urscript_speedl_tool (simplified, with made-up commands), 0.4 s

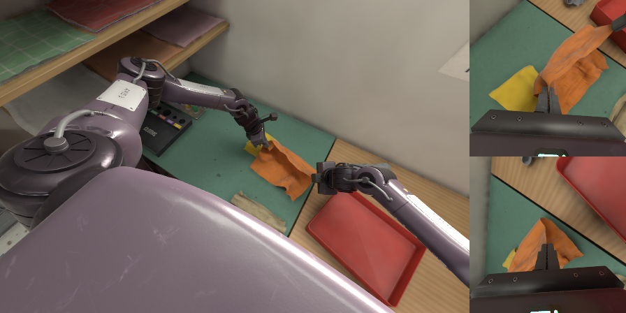R 316 689 308, -1 90 43, 1 43 -90, 1. L 139 690 468, 50 87 -1, -1 -1 -100, 2. Base. Head 35 59. Camera 807, 0 86 51, 100 0 0

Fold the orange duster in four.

right: speedl(in_tool([-0.053, 0.051, 0.019, -0.14, -0.01, -0.03]), a=5)
right: rq_move(255)
left: speedl(in_tool([-0.053, 0.035, 0.015, 0.01, 0.00, -0.02]), a=5)
left: rq_move(248)
set_base([0.000, 0.000, 0.000])
set_head([0.00, 0.00])
